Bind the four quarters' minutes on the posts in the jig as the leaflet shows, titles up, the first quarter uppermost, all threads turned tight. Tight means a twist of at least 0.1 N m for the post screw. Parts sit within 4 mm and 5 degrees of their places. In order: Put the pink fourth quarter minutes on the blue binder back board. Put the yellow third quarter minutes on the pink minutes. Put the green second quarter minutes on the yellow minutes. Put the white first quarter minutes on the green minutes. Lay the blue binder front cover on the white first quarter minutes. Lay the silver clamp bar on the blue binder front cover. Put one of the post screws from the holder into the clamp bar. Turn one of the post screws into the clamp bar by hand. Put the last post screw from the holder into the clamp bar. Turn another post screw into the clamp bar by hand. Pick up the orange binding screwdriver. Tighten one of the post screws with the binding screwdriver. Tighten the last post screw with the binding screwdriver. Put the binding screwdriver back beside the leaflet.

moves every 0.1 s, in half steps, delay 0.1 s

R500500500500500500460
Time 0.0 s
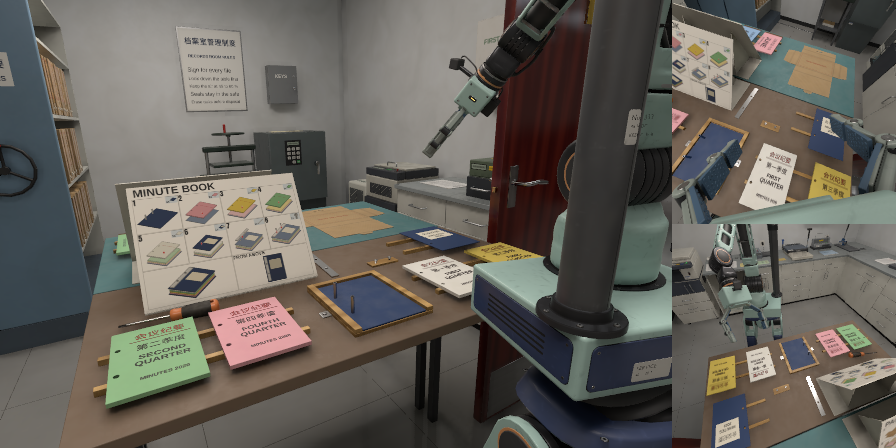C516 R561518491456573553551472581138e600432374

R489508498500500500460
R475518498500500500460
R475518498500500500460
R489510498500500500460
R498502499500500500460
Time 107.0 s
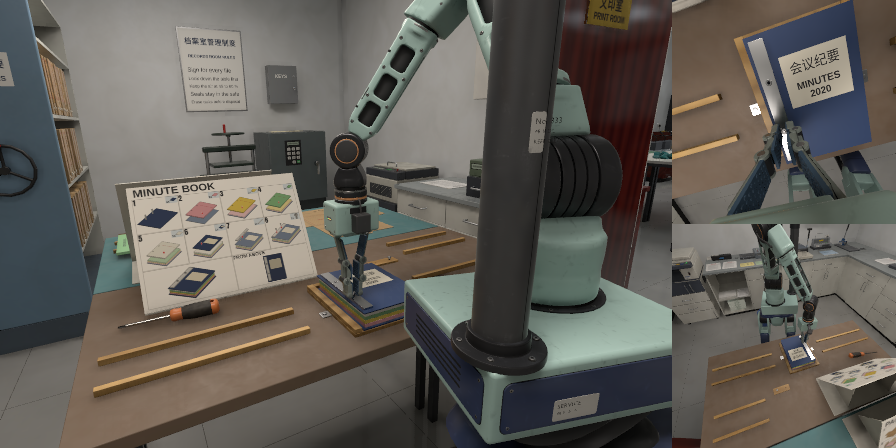C516 R505586433500600500590500543009e556446417

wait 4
R502498501500508500500
R502498501500546500500
R502498500500586500500
R502498500500604500500
R500498500500610498500
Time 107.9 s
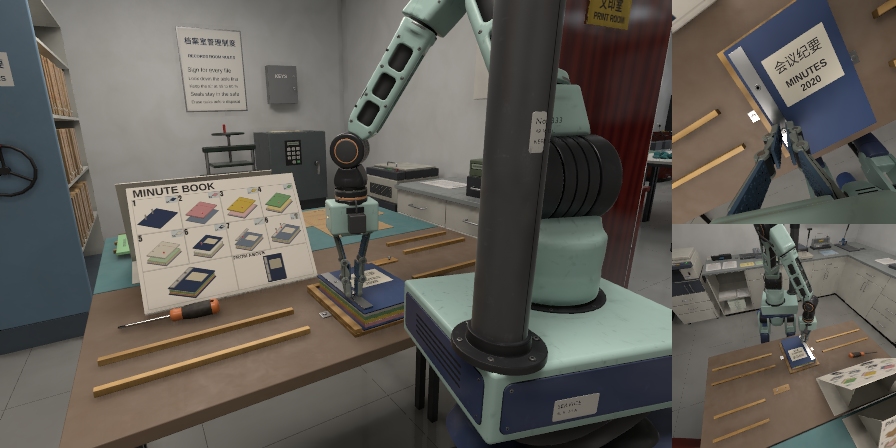C516 R505586433500600500600500502009e553444413

R500498500500610498500
R500500500500608500500
R500500500502608500500
R498500500501608498500
R498500500500608500500
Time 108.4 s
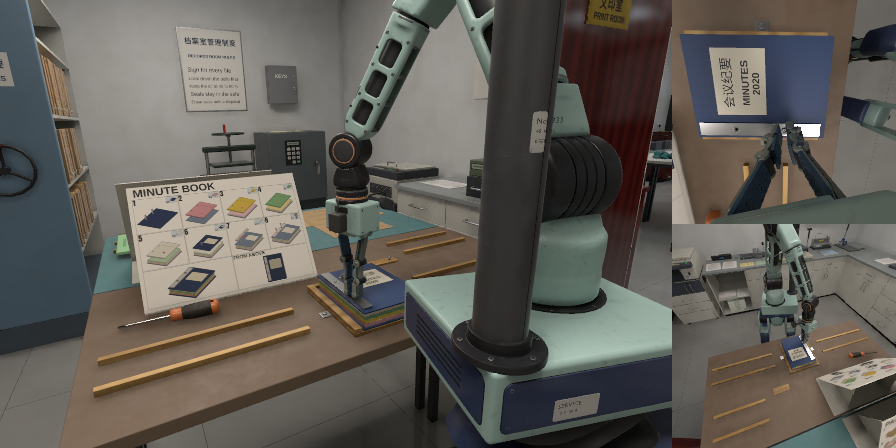C516 R505586433500600500561500421009e547443408

R499500502500608500500
R499500502500608500500
R499500502502608500500
R499500502502608500500
R499500502502608500500
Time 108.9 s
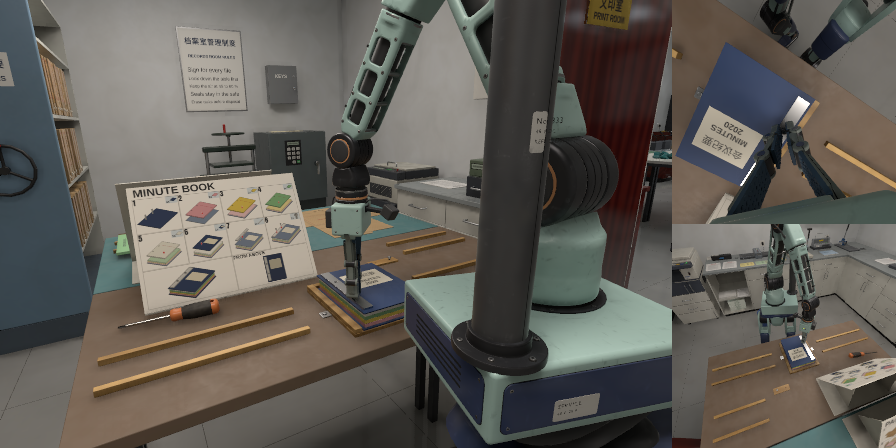C516 R505586433500600500464500407009e541442403

R499500504502608500500
R499500504502610500500
R501500504502608500500
R501500504502606500500
R501500504502608500500
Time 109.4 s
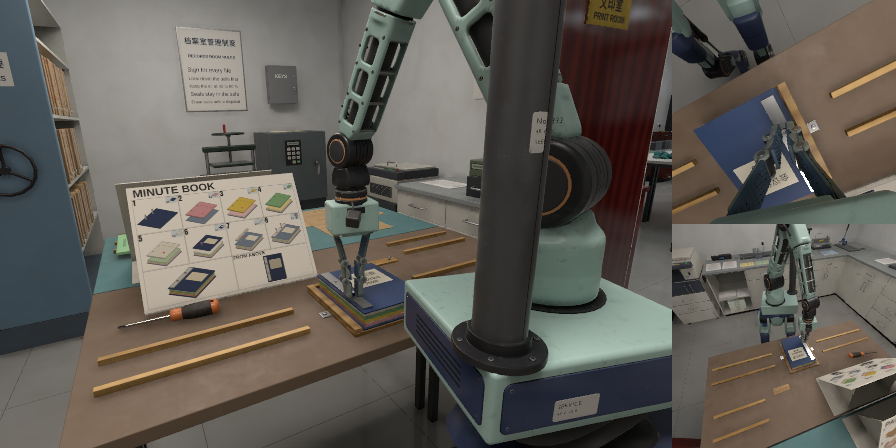C516 R505586433500600500401500483009e536441397

R501500504501608498500
R503500503500608498500
R503500503502608500500
R503500503501608498500
R503500503500610498500
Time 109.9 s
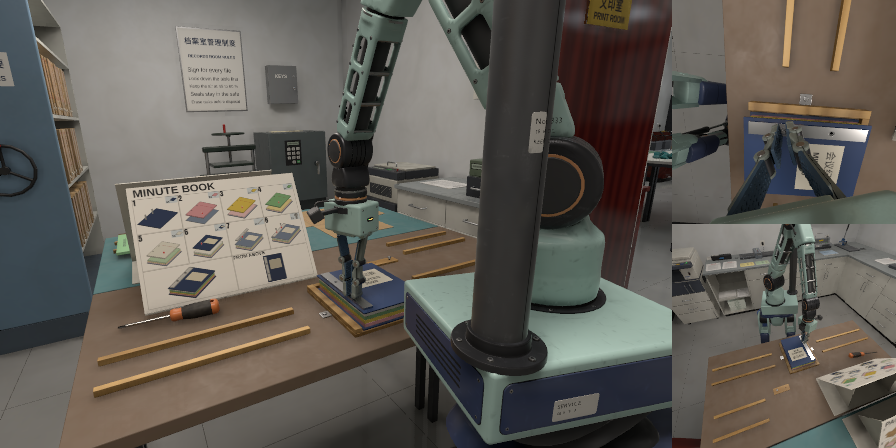C516 R505586433500600500442500582009e529442391

R505500503500608498500
R504500501501602498510
R504500501501564498500
R504500501500522498500
hold
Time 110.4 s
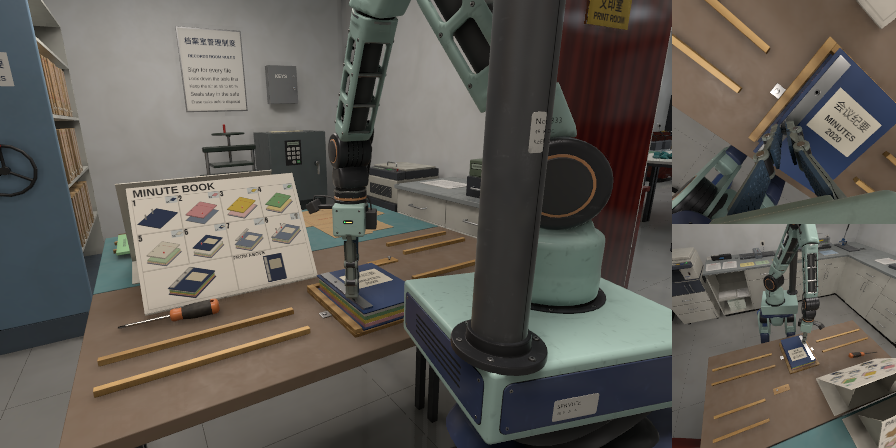C516 R505586433500600501517499599014e525443387

R502502500500492500500
R502502500500454500500
R500502500500412500500
R500502500500394498500
R502502500498392499500
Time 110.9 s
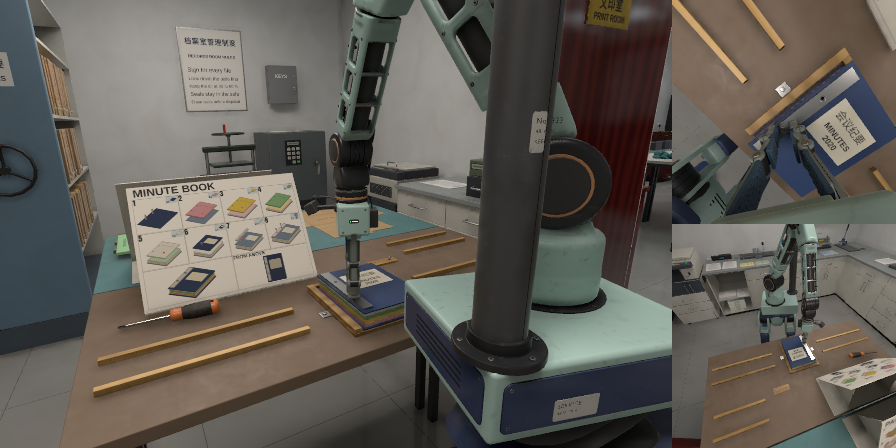C516 R505585433500600500475500597020e528442390

R502502500498390500500
R500502498498388500500
R500502498500390500500
R498502499500390500500
R500502498498392500500
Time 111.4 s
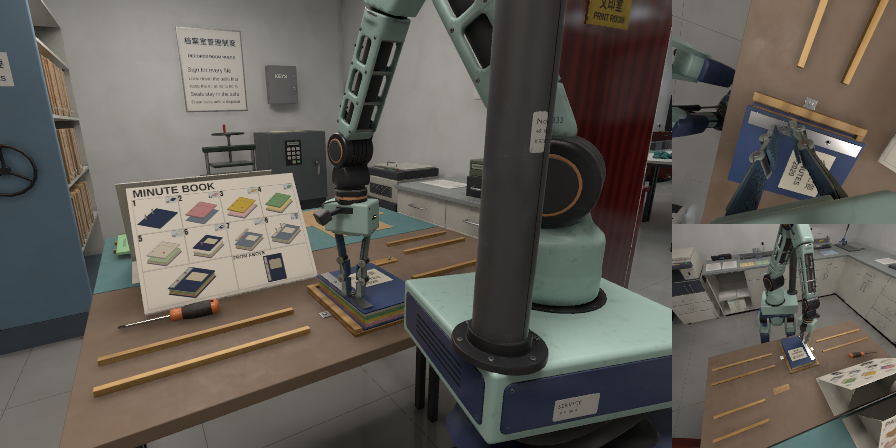C516 R505585433500600500407500538020e533442395

R500502500498392500500
R500500500498390500500
R500500500500392500500
R500500500500390500500
R502500500500392500500
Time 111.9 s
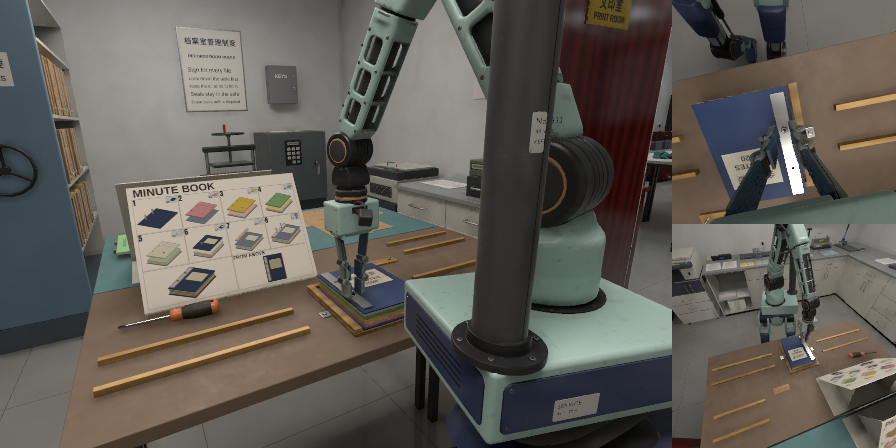C516 R505586433500600500420500440020e539441400

R500500500500392500500
R500500500498392500500
R500500500498394500500
R500500500500392500500
R500500500500390500500
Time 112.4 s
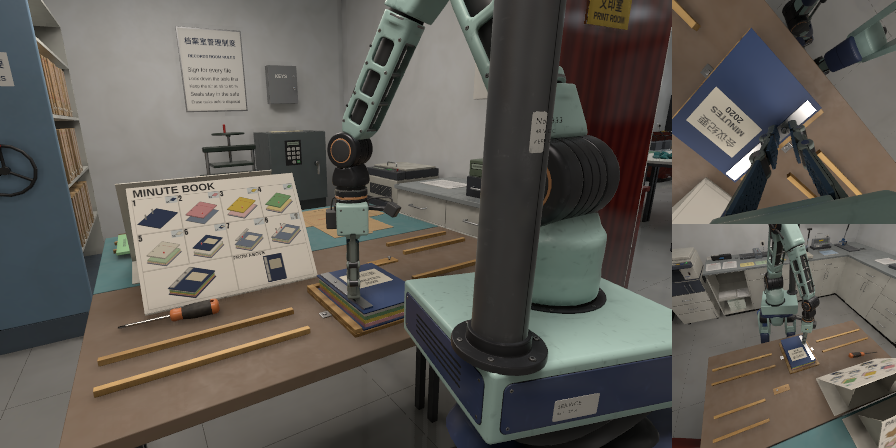C516 R505585433500600500510500400020e545442405

R500500500500392500500
R500500502500392500500e518504516
R500500500500392500500
R498500500500392500500
R500500500498390500500
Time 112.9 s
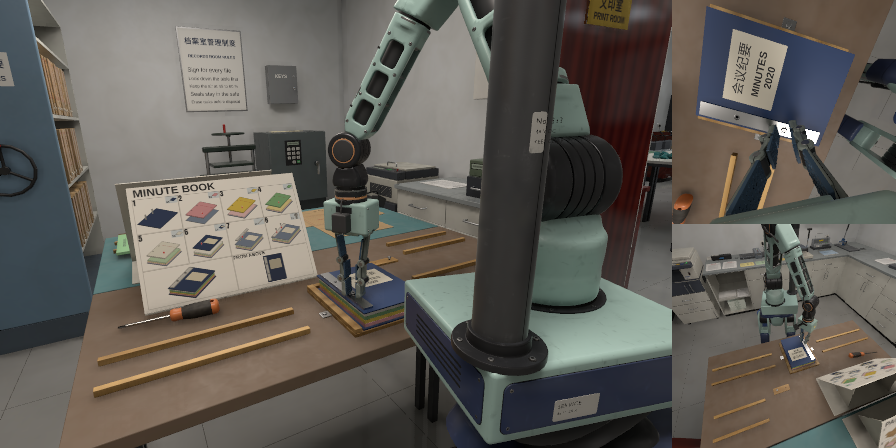C516 R505585433500600500590500457020e550443411

R500500500498392500500
R500500500500400502500
R500500500500436502500
hold
hold
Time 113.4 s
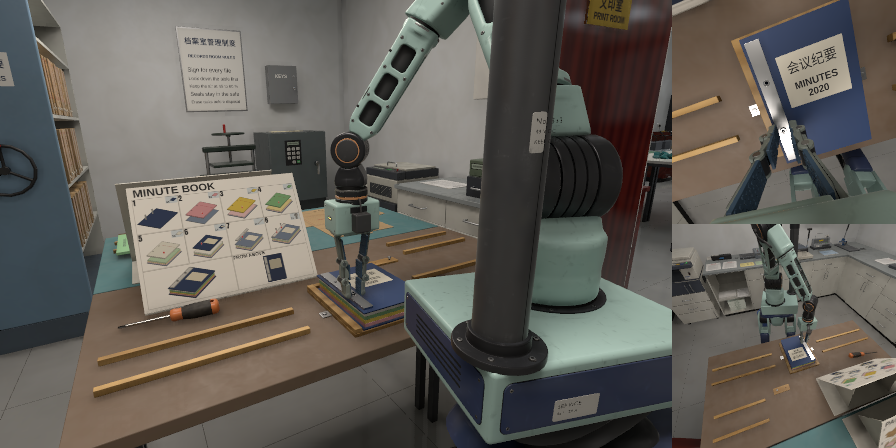C516 R505585433500600500590500544020e557446417

R500500500500500500481
hold
hold
R502500500500502498500
hold
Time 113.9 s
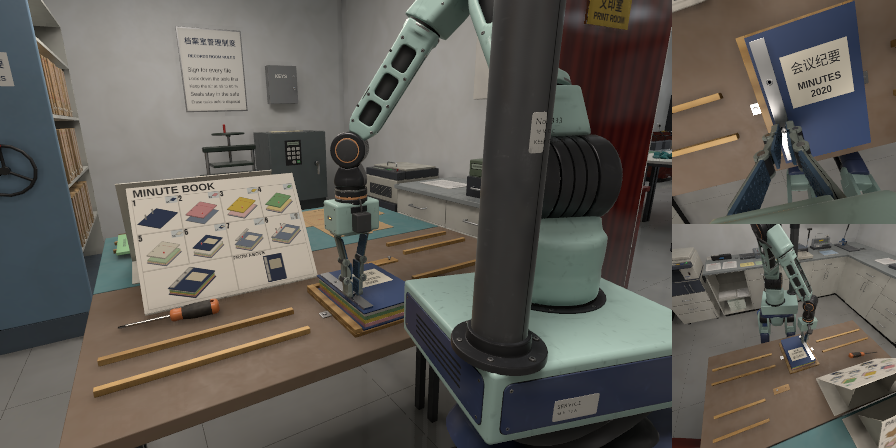C516 R505585433500600500589500545010e557446417

hold
hold
hold
R502500500500546500500
R502500500500592500500
R502500500500608498500
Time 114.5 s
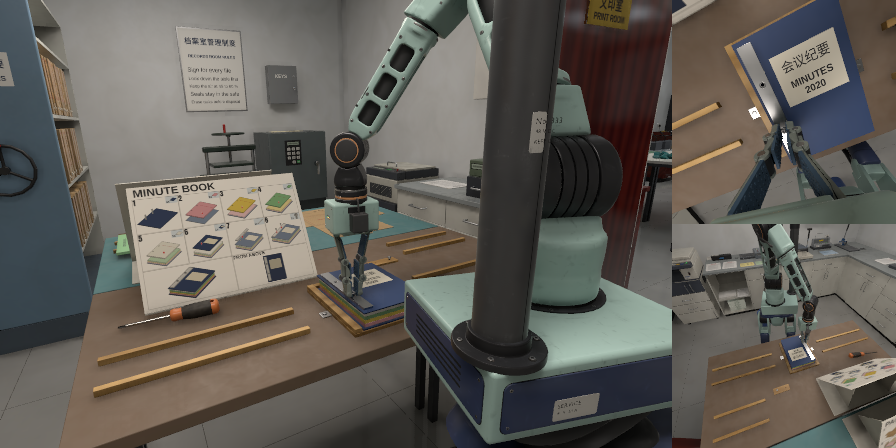C516 R505585433500600500598500522009e556446416

R502500500500608498500
R502500500502608500500
R500500500501608498500
R500500500500608498500
R500500500500608500500
